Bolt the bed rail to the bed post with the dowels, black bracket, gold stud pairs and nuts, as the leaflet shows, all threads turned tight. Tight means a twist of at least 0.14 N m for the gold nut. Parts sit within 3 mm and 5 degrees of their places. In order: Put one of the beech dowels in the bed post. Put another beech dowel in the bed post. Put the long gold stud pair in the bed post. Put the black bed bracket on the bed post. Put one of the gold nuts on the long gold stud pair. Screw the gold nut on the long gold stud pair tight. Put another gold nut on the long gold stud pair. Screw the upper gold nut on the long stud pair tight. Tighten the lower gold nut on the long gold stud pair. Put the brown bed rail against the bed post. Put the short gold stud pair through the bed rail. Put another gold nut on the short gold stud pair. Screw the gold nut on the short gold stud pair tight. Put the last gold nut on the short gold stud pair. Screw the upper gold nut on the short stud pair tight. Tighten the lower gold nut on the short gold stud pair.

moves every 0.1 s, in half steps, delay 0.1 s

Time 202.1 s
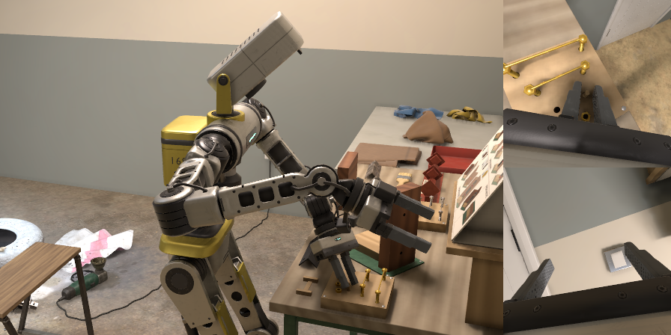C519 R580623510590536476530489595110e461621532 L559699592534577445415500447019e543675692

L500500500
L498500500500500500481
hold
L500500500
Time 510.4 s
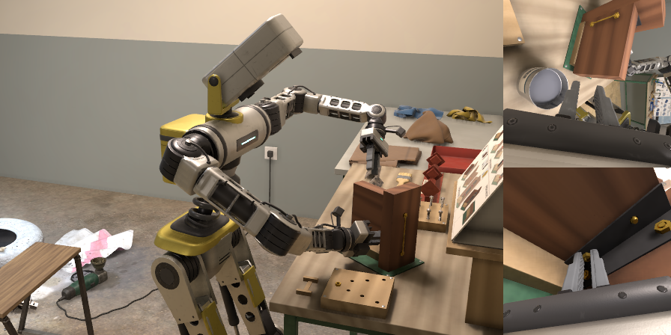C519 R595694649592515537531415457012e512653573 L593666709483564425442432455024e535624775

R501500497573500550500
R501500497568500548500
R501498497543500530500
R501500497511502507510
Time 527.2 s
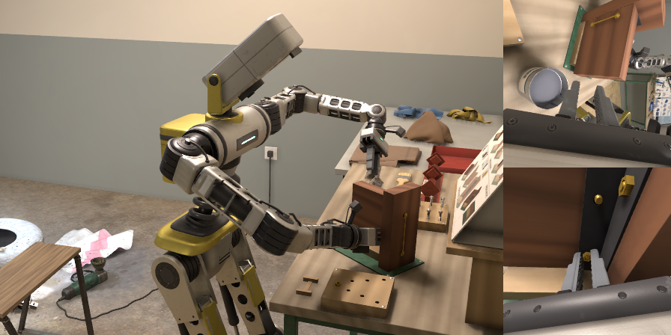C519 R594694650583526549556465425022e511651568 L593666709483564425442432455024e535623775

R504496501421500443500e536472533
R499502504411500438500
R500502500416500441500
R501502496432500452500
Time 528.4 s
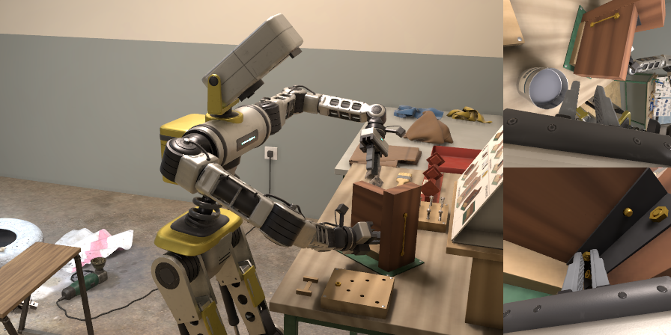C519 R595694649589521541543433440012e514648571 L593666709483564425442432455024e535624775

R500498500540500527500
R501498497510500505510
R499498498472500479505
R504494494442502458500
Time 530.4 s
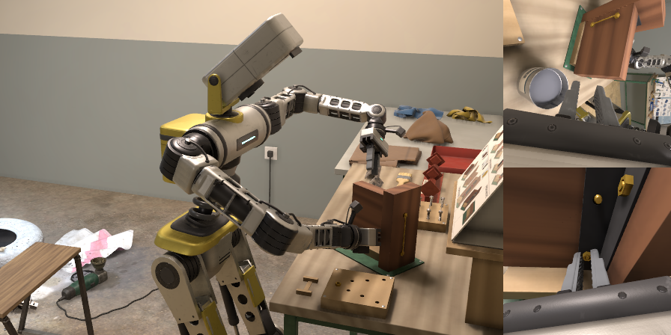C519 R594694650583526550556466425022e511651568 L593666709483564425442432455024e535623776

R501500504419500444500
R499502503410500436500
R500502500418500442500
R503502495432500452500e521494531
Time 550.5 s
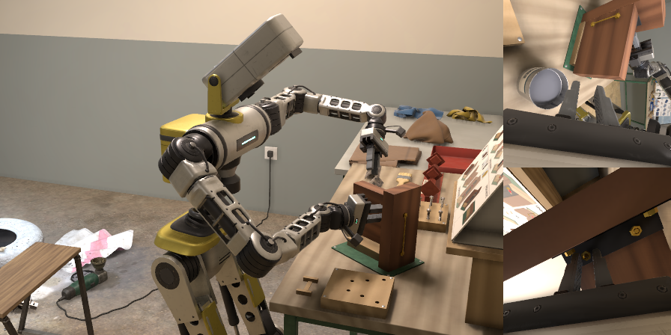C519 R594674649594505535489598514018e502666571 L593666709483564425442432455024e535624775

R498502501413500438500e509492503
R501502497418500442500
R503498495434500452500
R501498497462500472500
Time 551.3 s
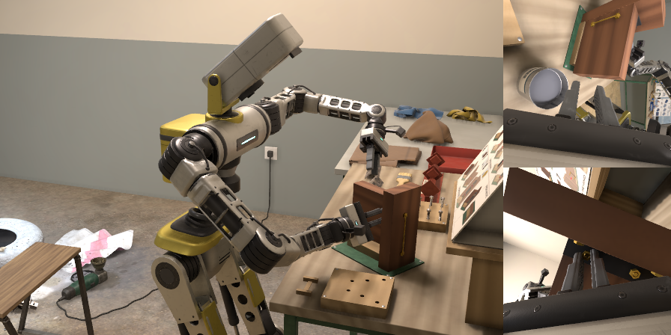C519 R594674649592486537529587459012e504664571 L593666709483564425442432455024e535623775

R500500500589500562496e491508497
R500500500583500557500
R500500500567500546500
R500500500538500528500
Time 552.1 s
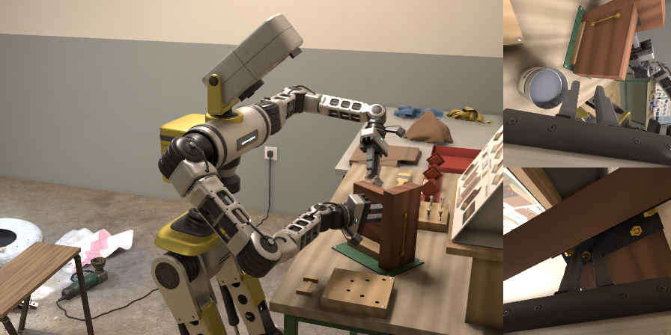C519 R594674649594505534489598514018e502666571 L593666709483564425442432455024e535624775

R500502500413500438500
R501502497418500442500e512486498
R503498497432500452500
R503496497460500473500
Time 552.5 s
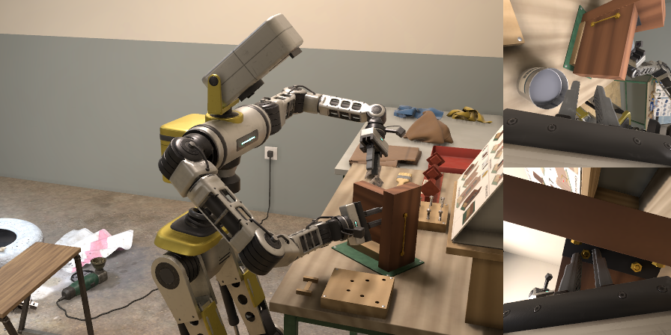C519 R594674649592485537531585457018e503664571 L593666709483564425442432455024e535624775

R502498499492500494491
R500500500527500519500
R500500500557500541496
R500500500578500555500e489512499
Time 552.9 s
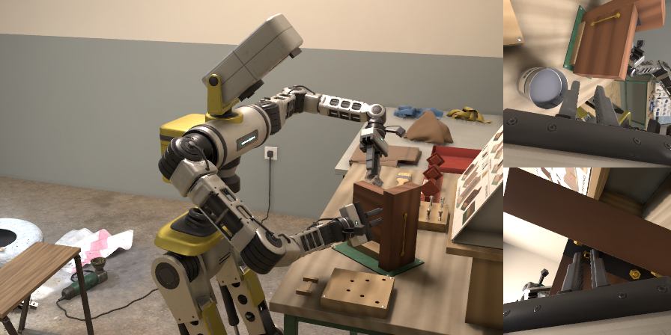C519 R594674649592486537529586459012e504664571 L593666709483564425442432455024e535624775

R500500500589500562496
R500500500583500557500
R500500500567498546500e494500496
R500500500538500526500
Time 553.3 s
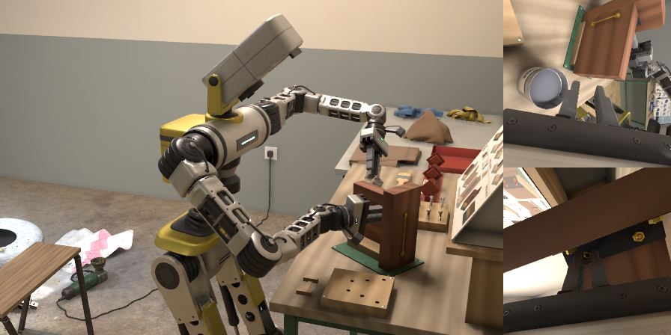C519 R594673649594506534488598517012e502666571 L593666709483564425442432455024e535624775

R498500501508500506510
R499502503475500481506
R497502503445500461500
R497502505422500445500e508496504
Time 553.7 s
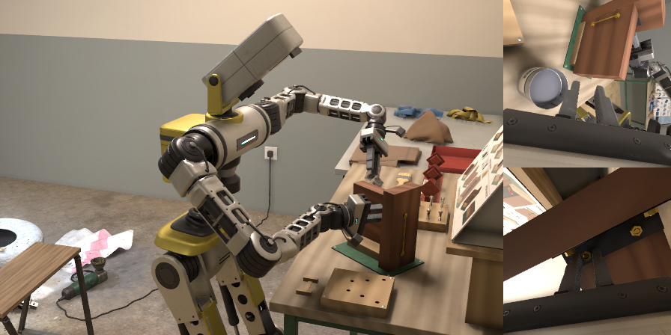C519 R594674649594505534490598515018e502666571 L593666709483564425442432455024e535623775

R500502500411500438500
R503500497418500440500
R503498497432500452500e514484498
R501498497462500472500
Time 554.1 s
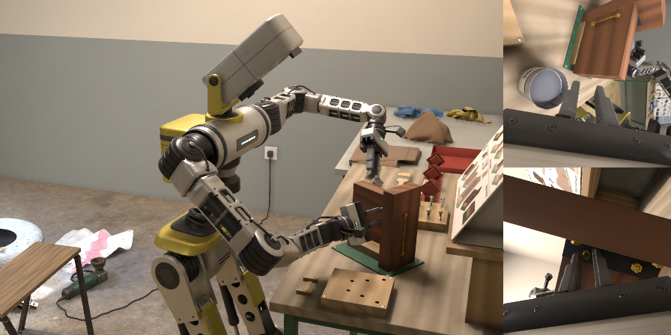C519 R594674649592485537531585457018e503665572 L593666709483564425442432455024e535624775

R502498499492500494491
R500500500533500523500
R500498500562500543500
R500500500548500533495
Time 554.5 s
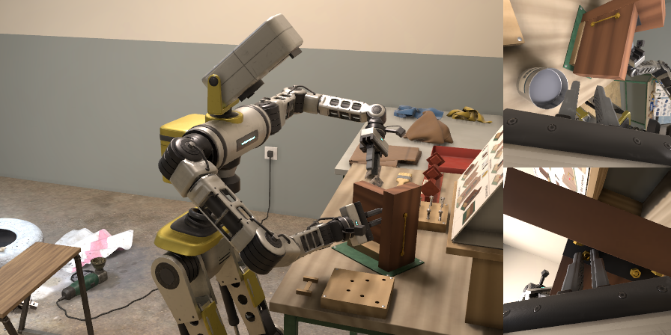C519 R594674649592487536528588461012e504664571 L593666709483564425442432455024e535624775

R500500500519500513500
hold
R500500500500498500504
Re503494497
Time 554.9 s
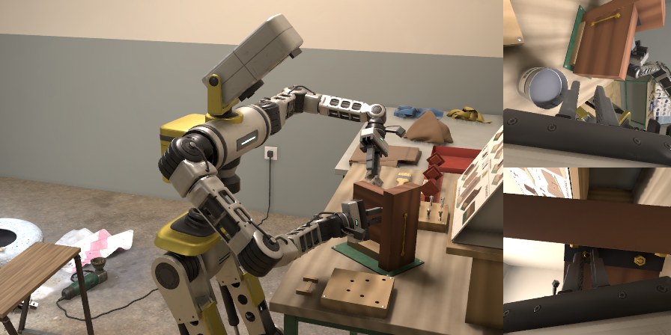C519 R594674649593492535518595475012e503666571 L593666709483564425442432455024e535624775

R500500500500500500500
hold
hold
R500500500530500522500
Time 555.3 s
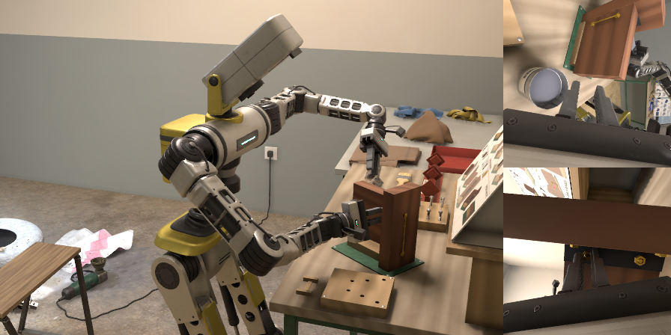C519 R594674649593492535518595475012e503665571 L593666709483564425442432455024e535624775

R500498500562500541500e493504498
R499500498573500550500
R500500500567500546500
R500500500543500528500
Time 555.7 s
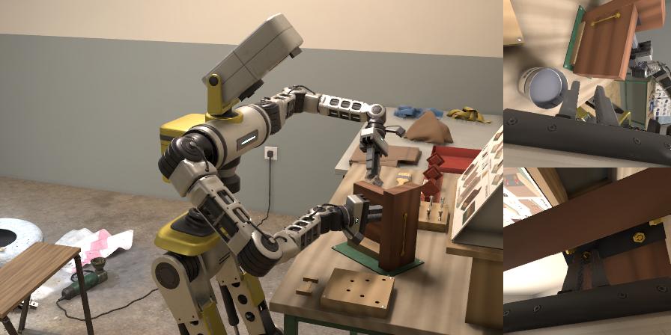C519 R594673649594506534488598516012e502665571 L593666709483564425442432455024e535624775

R500500500511500507510
R498500501473500481506
R497500503443500459500e504500505
R497502505422500445500
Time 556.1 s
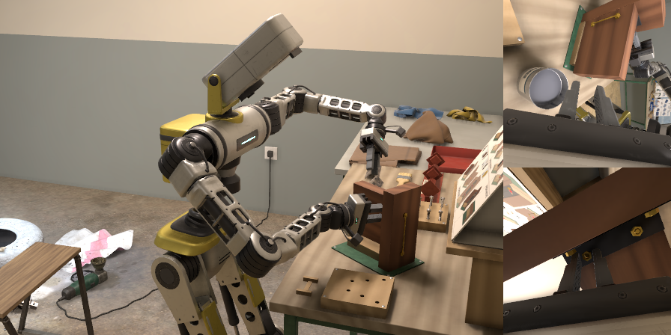C519 R594674649594505534490598514018e502666571 L593666709483564425442432455024e535624775

R501502502413500438500e511492503
R502502499418500442500
R503498495432500452500
R501498497462500472500
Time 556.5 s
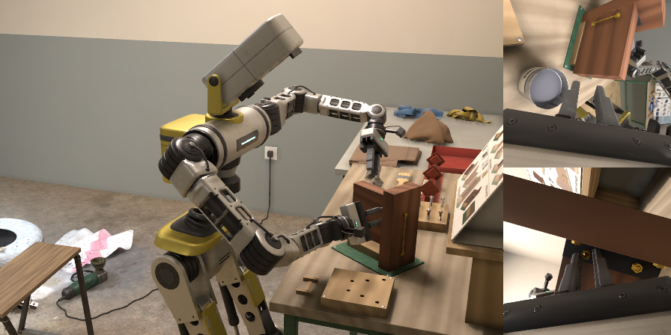C519 R594674649592485537531585457018e504664571 L593666709483564425442432455024e535624775

R501500497492500494491
R500500500527500519500
R500500500557500540495e492508501
R500498500578500555500
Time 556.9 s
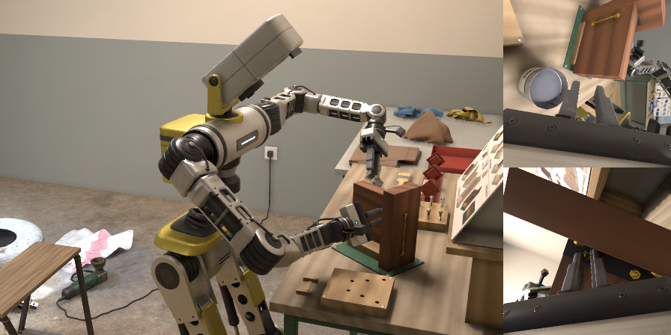C519 R594674649592486537529586459012e504664571 L593666709483564425442432455024e535624775

R500498500589500562500
R500498500583500557504e494504496
R500500500567500546500
R500500500540500525500
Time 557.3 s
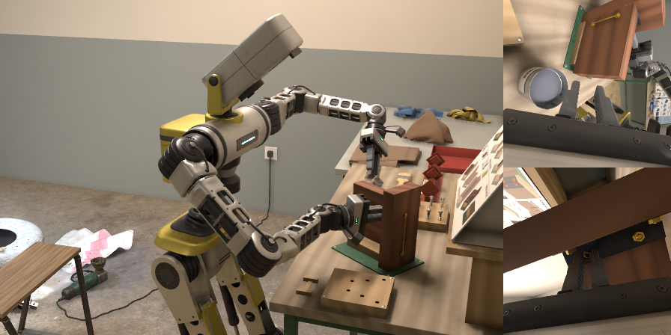C519 R594674649594506534487598517012e502666571 L593666709483564425442432455024e535624775

R500500500510500505510
R499500503473500481506
R497500505443500459500
R499502504421500443500e506496504
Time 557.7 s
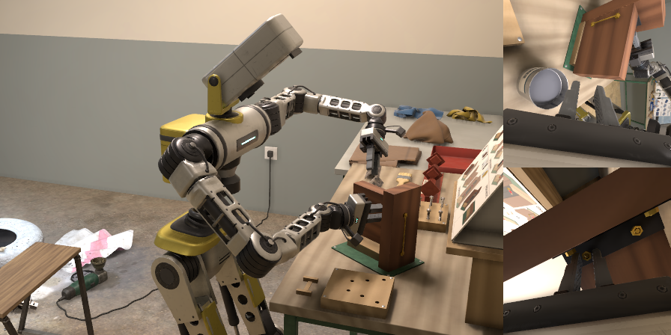C519 R594673649594505534490598514018e502666571 L593666709483564425442432455024e535624775

R500504500411500438500
R501500497418500442500
R503500495434500452500e511484496
R501498497462500472500
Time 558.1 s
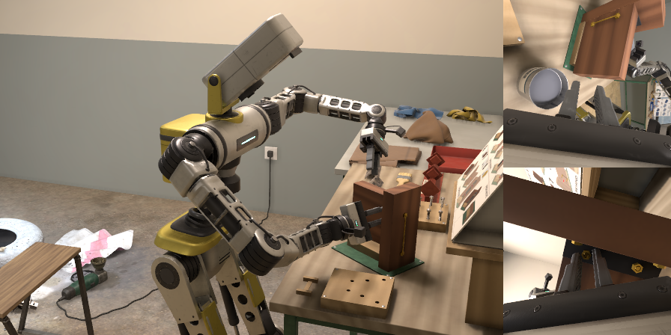C519 R594674649592485537531585457018e503665572 L593666709483564425442432455024e535624775

R500498500492500494491
R500500500527500519500
R500500500557500541500
R500498500579500557496e489512499
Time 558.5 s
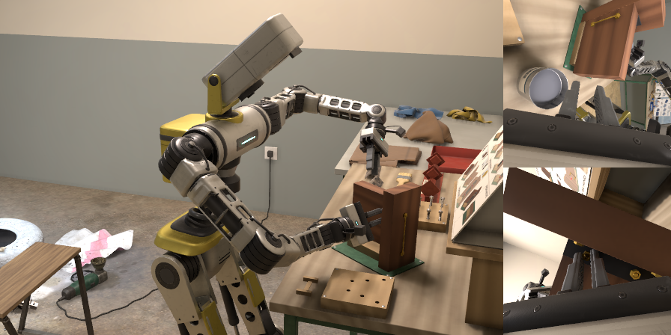C519 R594674649592486537530587460012e504664571 L593666709483564425442432455024e535624775

R500498500587500562500
R500498500581500556496
R500500500567500546500e496500495
R500500500540500525500
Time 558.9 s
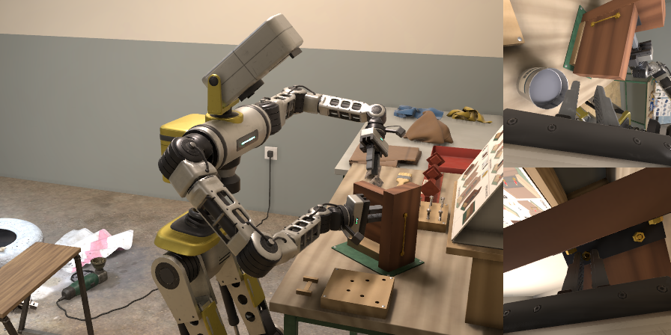C519 R594674649594506534487598517012e502666571 L593666709483564425442432455024e535624775

R500500500510500505510
R499500503475500481506
R497500505443500459500
R497504503422500445500e506496504
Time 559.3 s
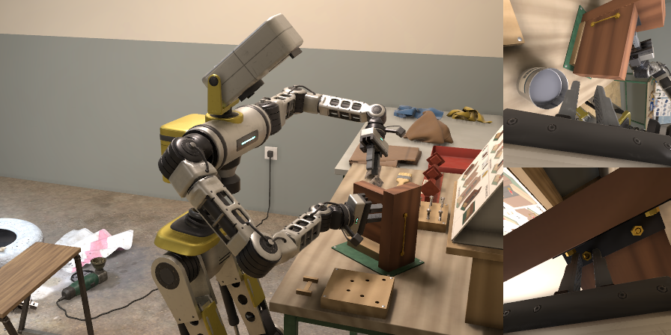C519 R594673649594505534490598515018e502666571 L593666709483564425442432455024e535624775

R500504500411500438500
R501500497418500442500
R503498497432500452500
R503498497462500472500
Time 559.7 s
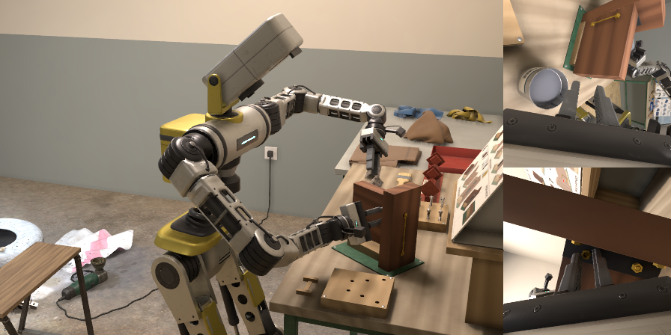C519 R594674649592485537531585457018e503665572 L593666709483564425442432455024e535623775

R502500499492500494491
R500498500533500523500e497502499
R500498500562500543500
R500500500548500533495
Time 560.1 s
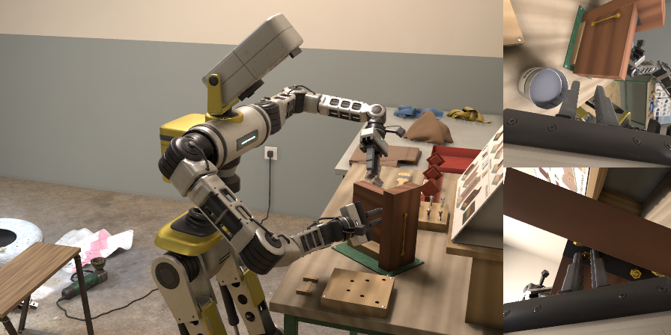C519 R595674649592487536527588461012e504664571 L593666709483564425442432455024e535623775

R500500500519500513500
hold
R500500500500500500504
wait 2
R500500500529500520500
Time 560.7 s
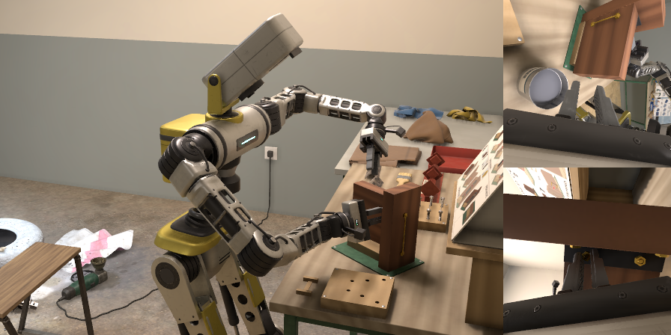C519 R595674649593492535518595475012e503665572 L593666709483564425442432455024e535623775

R500500500562500541500e495504497
R500500500573500550500
R500500500567500546500
R500500500543500528500
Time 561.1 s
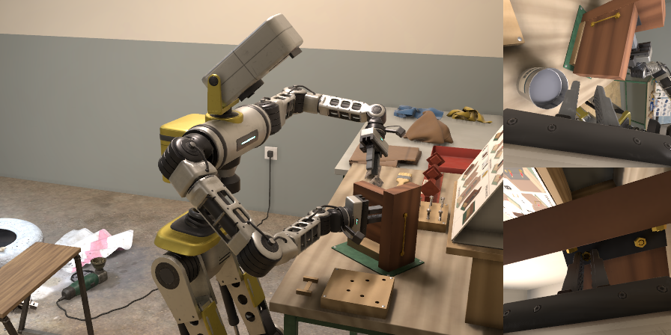C519 R595674649594504534493599509012e502666571 L593666709483564425442432455024e535624775

R500500500511500507510
R498500501475500481506
R497500503443500459500e503498503
R497502505422500445500
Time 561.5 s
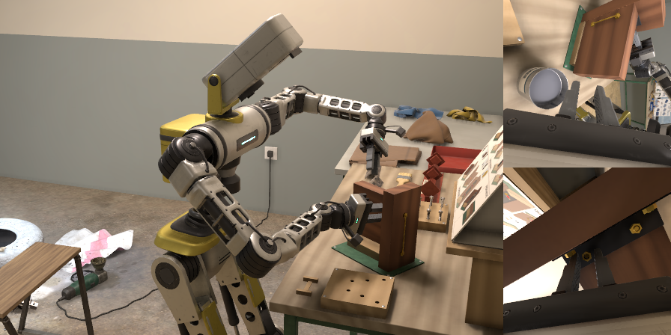C519 R594674649594507534486597520018e501667571 L593666709483564425442432455024e535624775

R501502502411500438500
R501502497418500442500e512488498
R503498495434500452500
R503498497462500472500
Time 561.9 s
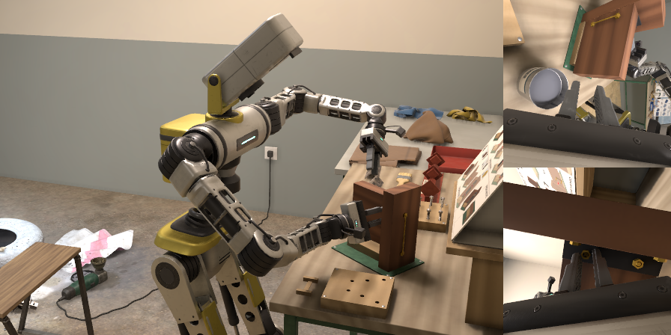C519 R594674649592487536527589462018e503665572 L593666709483564425442432455024e535624775

R500500500492500494491
R500498500527500519500
R500500500557500541496e490510501
R500500500578500555500
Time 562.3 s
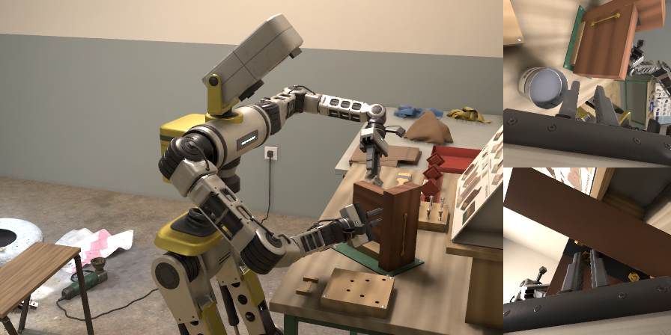C519 R595674649591484537533583455012e504664571 L593666709483564425442432455024e535624775

R500500500589500562496e491508497
R500500500583498557500
R500500500567498546500
R500500500538500526500
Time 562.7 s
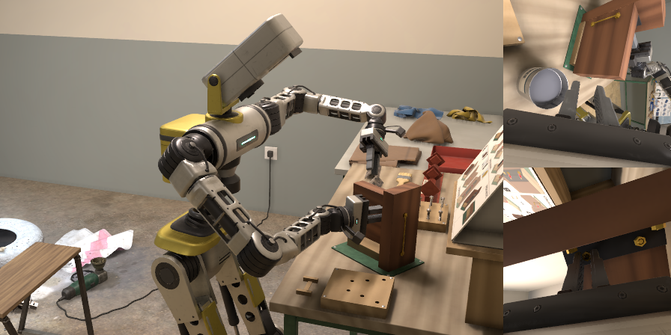C519 R595674649594504534492599511012e502666571 L593666709483564425442432455024e535624775

R500500500508500506510
R499500503473500481506
R497500503443500459500e504500505
R497502503423500445500
